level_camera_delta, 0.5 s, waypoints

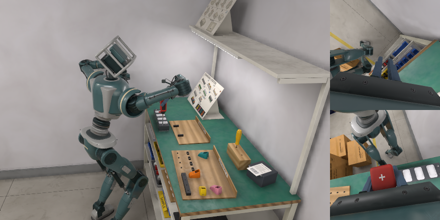R 16 776 1777, -56 82 -11, -19 0 98, 42. L -305 816 2132, 0 100 0, 78 0 62, 16. Base. Camera 997, 2 42 91, 100 -5 0

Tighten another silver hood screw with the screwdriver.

R500506499499500501490 L500500500500501501500 B500500500
